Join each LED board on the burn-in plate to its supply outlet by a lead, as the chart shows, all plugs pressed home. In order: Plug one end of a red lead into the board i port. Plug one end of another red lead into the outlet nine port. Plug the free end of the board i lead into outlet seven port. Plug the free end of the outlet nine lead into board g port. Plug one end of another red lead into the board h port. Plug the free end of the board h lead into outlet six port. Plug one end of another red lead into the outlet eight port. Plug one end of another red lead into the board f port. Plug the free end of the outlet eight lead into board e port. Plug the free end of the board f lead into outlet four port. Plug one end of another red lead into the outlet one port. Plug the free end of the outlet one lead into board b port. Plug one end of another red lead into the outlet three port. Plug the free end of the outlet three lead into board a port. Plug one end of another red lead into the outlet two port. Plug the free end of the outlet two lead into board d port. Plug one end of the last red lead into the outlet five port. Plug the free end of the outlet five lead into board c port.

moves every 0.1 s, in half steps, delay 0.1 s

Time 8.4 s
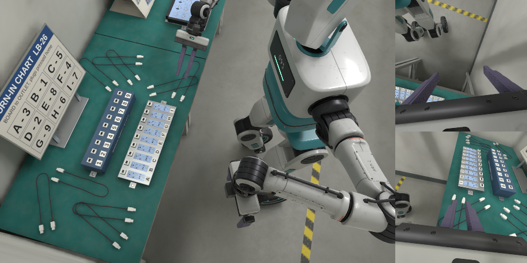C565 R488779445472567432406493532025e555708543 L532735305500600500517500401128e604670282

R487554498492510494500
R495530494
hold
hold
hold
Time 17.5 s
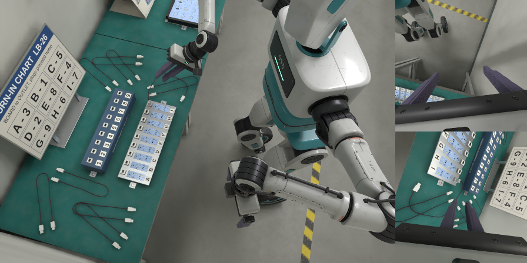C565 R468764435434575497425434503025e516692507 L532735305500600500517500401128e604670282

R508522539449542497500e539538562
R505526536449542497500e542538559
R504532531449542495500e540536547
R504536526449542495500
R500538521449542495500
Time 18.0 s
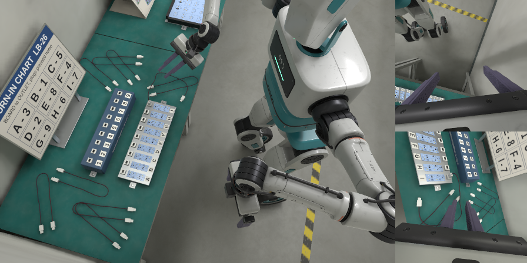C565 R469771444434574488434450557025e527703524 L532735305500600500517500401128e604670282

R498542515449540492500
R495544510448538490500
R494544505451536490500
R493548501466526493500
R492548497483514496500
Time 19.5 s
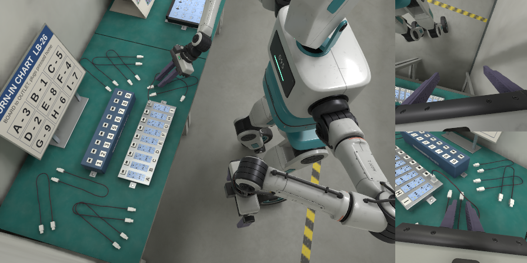C565 R462792445433571477467500594025e532717528 L532735305500600500517500401128e604670282

R471504489
R476504492
R483506493
R490508498
R496508498
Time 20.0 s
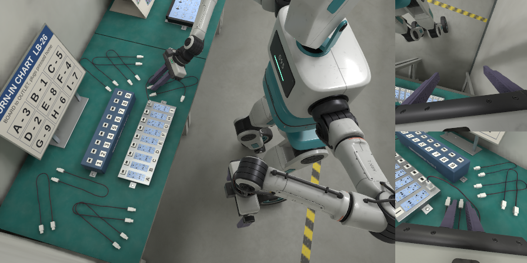C565 R455794443433571477467500594025e528718523 L532735305500600500517500401128e604670282

hold
hold
R500502500500500500475
hold
hold
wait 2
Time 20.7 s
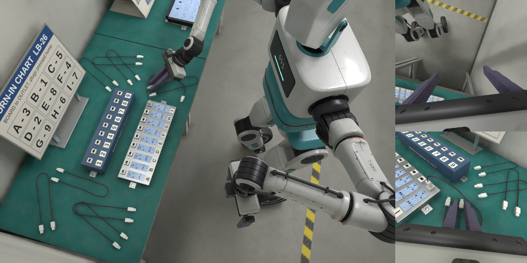C565 R455795443433571476467500594019e527719523 L532735305500600500517500401128e604670282

hold
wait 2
R523494511e509492510
R547486519504498499500e521486524
R553478517521482503500e517474522
R549476515539466505500e509470513
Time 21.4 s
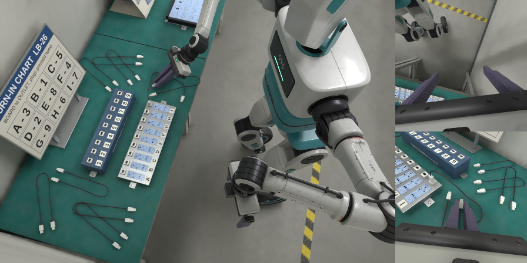C565 R462793446434571477464496593012e530717526 L532735305500600500517500401128e604670282

R542474513547458504500e505466509
R535468512549456504500
R514462504549456504500
R493460495549456504500
R475466487548456502500
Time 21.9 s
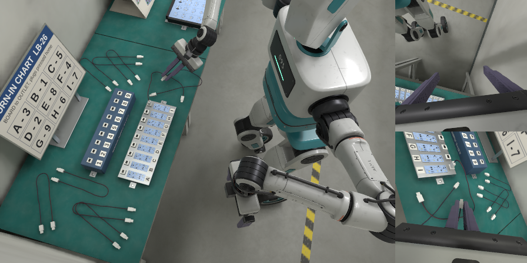C565 R470784448438577485433458561012e531708528 L532735305500600500517500401128e604670282

R464474481548456502500e458460454
R459480478547456504500e457456447
R456482478547456504500
R456484478548456502500
R457486479548456502500
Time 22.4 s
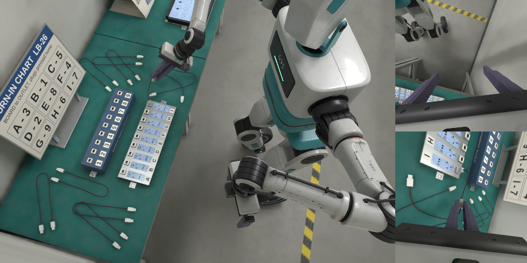C565 R459777443440580494420440504012e520697515 L532735305500600500517500401128e604670282

R457486479548456502500
R454486479548456502500
R456488478550456501500
R457486477550456501500
R457486479550456501500e484476434
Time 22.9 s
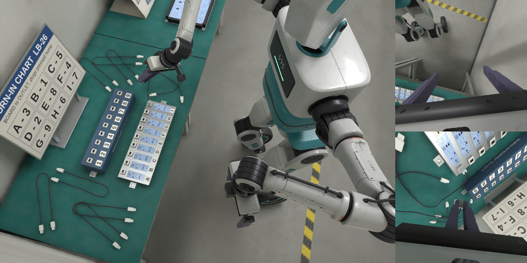C565 R447774437438579506432451445012e512689498 L532735305500600500517500401128e604670282

R457486479548458500500e488480438
R456488478550460498500e487502447
R454490479551460500500e486514445
R450494475547464501500e489508437
R449498473538470501500e492510437
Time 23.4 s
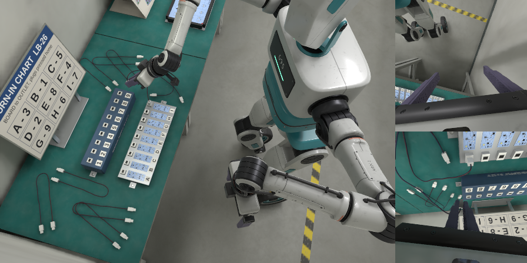C565 R435770431434573517462488408012e508687481 L532735305500600500517500401128e604670282

R460518480523482498500e492528461
R474534489e491544484
R488526495501498501500e494532497
hold
hold
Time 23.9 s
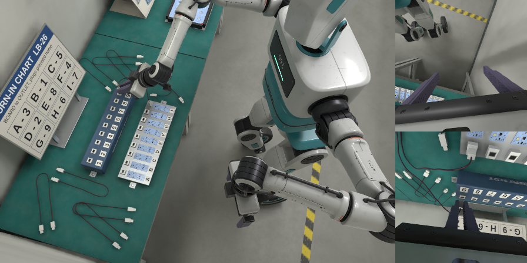C565 R427775427433571520472501404012e506694471 L532735305500600500517500401128e604670282

hold
R499500501
hold
hold
hold
R499504499
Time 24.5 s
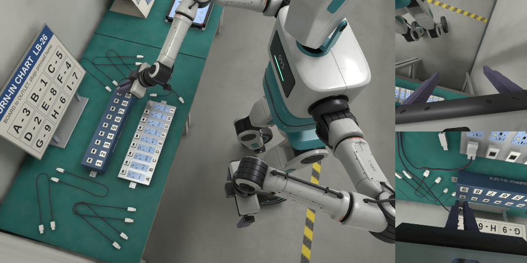C565 R427775427432571520473501404012e506694472 L532735305500600500517500401128e604670282

R497510497
R499512499
R499512499
R500514500
R500514500
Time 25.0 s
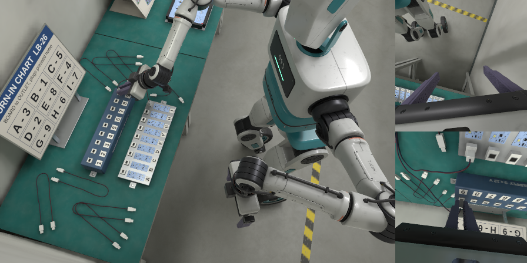C565 R426777426432571520472501404012e506696471 L532735305500600500517500401128e604670282

R500520500
R500524500
R500528500
R500532500
hold
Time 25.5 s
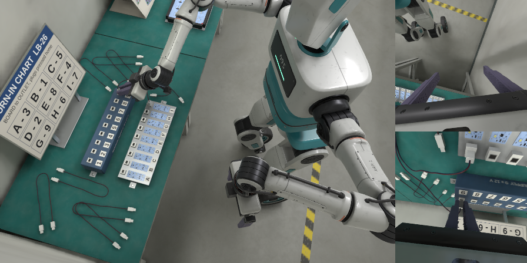C565 R426778427431569521472501404012e506697470 L533734305500600500517500401128e604670282

hold
hold
R501522501
R503514503
R503506503
hold
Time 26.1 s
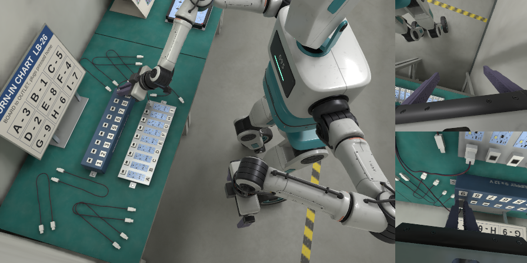C565 R426778427431570520473501404012e506697471 L532735305500600500517500401128e604670282

R501506499
R500506494
hold
hold
R499506499
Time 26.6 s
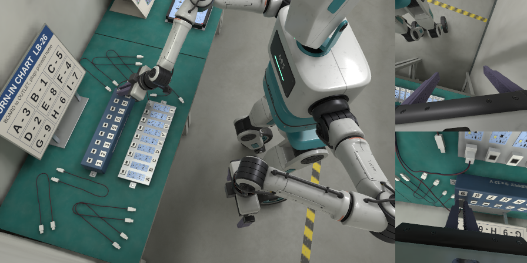C565 R426778427432570521472502404012e506697470 L532734305500600500517500401128e604670282

R499506501
R501506499
R504506499
hold
R501506499
hold
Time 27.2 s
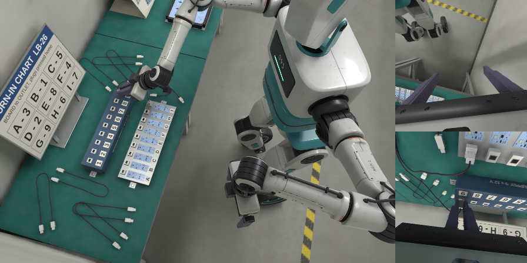C565 R426778427432570521472501404012e506697470 L532735305500600500517500401128e604670282

hold
R501512499
R501516499
R501522499
R501524499
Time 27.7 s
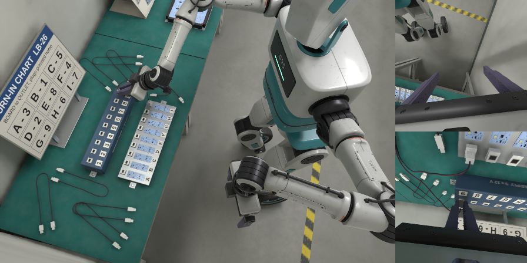C565 R426778427431569521472501404012e506697470 L532734305500600500517500401128e604670282

hold
R501516499
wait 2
R500506500
R500498500497500497513
hold
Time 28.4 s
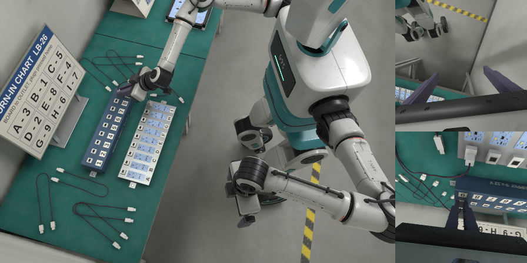C565 R426780427431570521472501404012e506697470 L532735305500600500517500401128e604670282

R500496500
hold
hold
R501500499
R501498499
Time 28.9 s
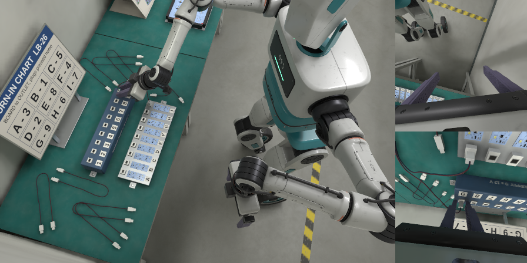C565 R426779427432571520472501404025e506697471 L532734305500600500517500401128e604670282

R516482494
R530460492
R530428492493500495500
R526408496485502489500
R531416504470506476500
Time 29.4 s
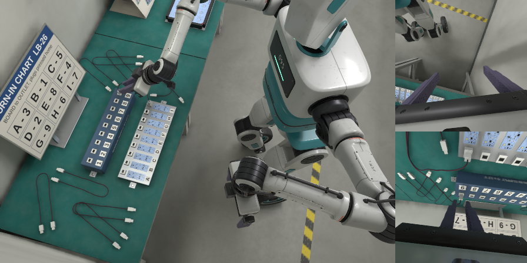C565 R432767425434573517472497404025e507690474 L532735305500600500517500401128e604670282

R543440515455508465500
R557474521451510461500
R571502525451512458500
R577518525454512455500
R575526527457514452500
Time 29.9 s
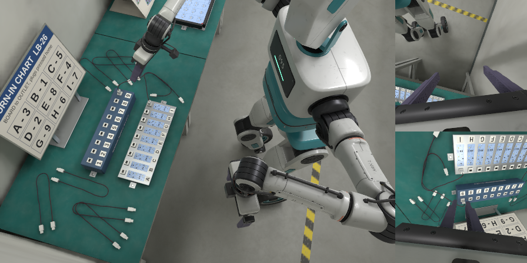C565 R445757429459591491460473412025e513686498 L532735305500600500517500401128e604670282

R574530525460514450500
R574532525463514447500
R574534525465514446500e523540544
R572538524468512443500
R566548519472512442500
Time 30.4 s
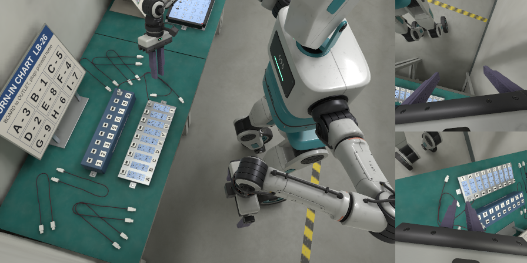C565 R467766437504590457433470432025e520697515 L532735305500600500517500401128e604670282

R556558511473510441500
R542570502476508441500
R529576496483506445500
R519570494490502466500
R510556493495500486500
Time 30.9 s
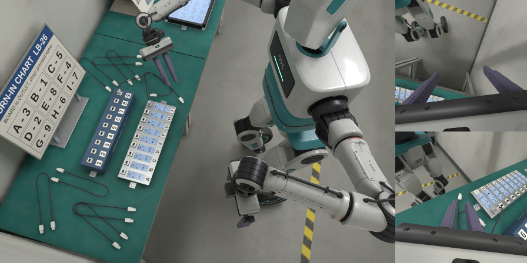C565 R479784438542566438418498442025e517714511 L532735305500600500517500401128e604670283

R504530496
hold
hold
R499502501
hold
R500500497
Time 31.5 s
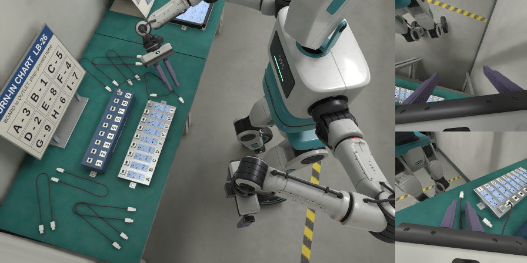C565 R480789437544564437418500442025e516720507 L532735305500600500517500401128e604670283

R509500486
R517502474501502499500
R523504466
R526504463
R523510469
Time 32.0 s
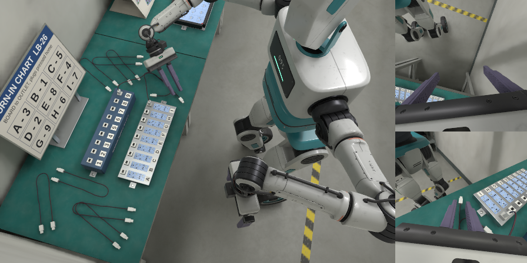C565 R484789432544564437418501443025e516720508 L532735305500600500517500401128e604670283

R517516477e500500497
R508518488
R502514496
R500514500
R500510500
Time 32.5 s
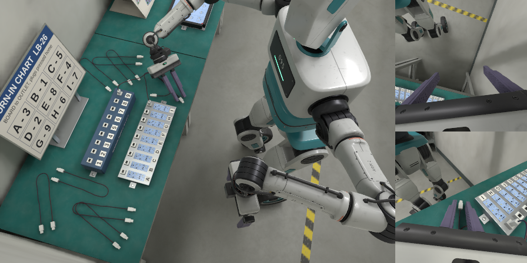C565 R488793427544564437418501443025e516721507 L532735305500600500517500401128e604670282

R500506500
hold
hold
R500502500500500500475
hold
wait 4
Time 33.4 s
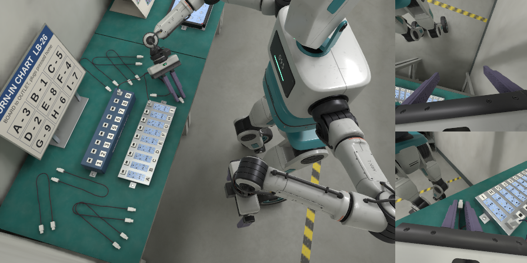C565 R487794427544564437418500443012e516722507 L532735305500600500517500401128e604670282

hold
hold
R500474500501500501500
R499444501503500506500
R488416495509496525500
R474406492516492545500
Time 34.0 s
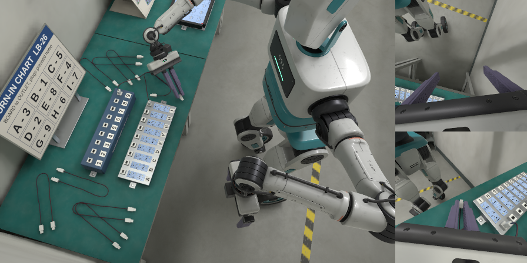C565 R487786427541567438418498443012e517718509 L532735305500600500517500401128e604670282

R448418485521490556500
R425440479523488558500e488428481
R409462474527486557500e474434451
R402476472531486555500
R399482472535486554500
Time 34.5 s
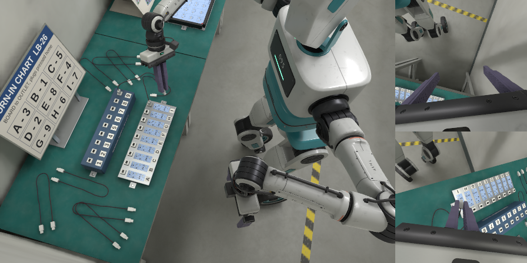C565 R468769422504591459434472430012e515698507 L532735305500600500517500401128e604670282

R397482472538484554500
R397486472541484552500
R398486471541484549500
R399486472544484546500
R399494475549486545500
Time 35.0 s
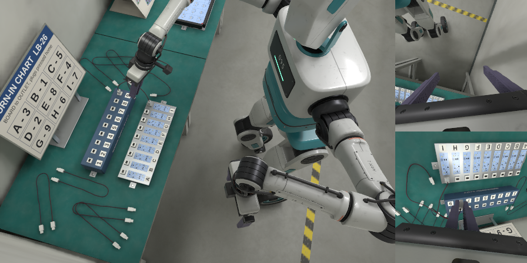C565 R443765414467594489458474413012e508688483 L532735305500600500517500401128e604670283

R405518475549488539500
R420542477545490532500
R453556486527494521500
R485556495
R499536501
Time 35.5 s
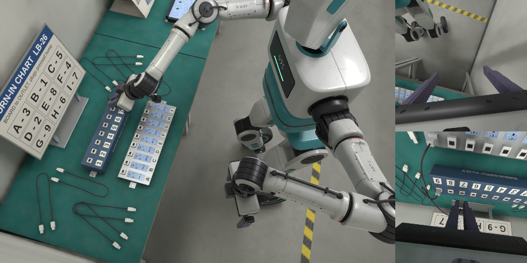C565 R421772408438577518472500404012e508697452 L532735305500600500517500401128e604670282

R501514501
hold
hold
hold
hold
hold
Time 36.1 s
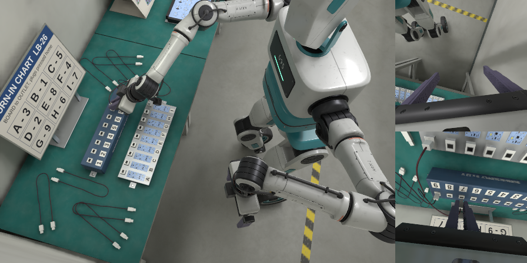C565 R421775408438577518473500404012e508699451 L532735305500600500517500401128e604670282

hold
R500506500
R501510501
R501510501
R500510500
R500514500
R500514500
